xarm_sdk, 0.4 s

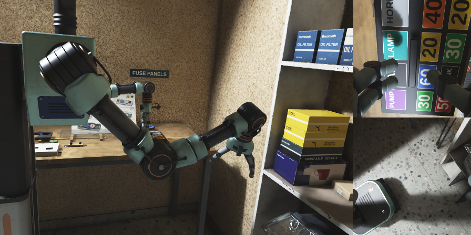R 609 -130 176, 9 42 -90, 85 -50 -15, 126, tips 0 -75 146, 12 74 147, -12 74 147. L 451 577 122, 1 3 -100, -2 -100 -3, 33, tips 0 26 145, 12 -25 146, -12 -24 146. Base. Camera 104 -894 561, 33 91 -24, 94 -32 7
right.set_servo_cartesian([608.6, -129.9, 176.1, -170.7, -24.1, 55.9])
right.set_gripper_position(850)
right.move_thumb(0.0, -74.9, 145.6)
right.move_index(11.5, 73.6, 146.7)
right.move_middle(-11.5, 73.6, 146.7)
left.set_servo_cartesian([451.2, 577.1, 122.2, -178.4, -0.8, -1.2])
left.set_gripper_position(225)
left.move_thumb(0.0, 26.0, 145.0)
left.move_index(11.5, -24.7, 146.1)
left.move_middle(-11.5, -24.5, 146.3)
base.move(0.0, 0.0, 0.0)

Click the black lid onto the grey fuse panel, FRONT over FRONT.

right.set_servo_cartesian([607.7, -130.2, 176.4, -170.7, -24.1, 55.9])
left.set_servo_cartesian([449.8, 575.7, 181.9, -173.6, -6.1, -1.6])
left.set_gripper_position(265)
left.move_thumb(0.0, 28.9, 144.9)
left.move_index(11.5, -27.8, 146.1)
left.move_middle(-11.5, -27.6, 146.2)
base.move(-0.2, -0.1, 0.0)
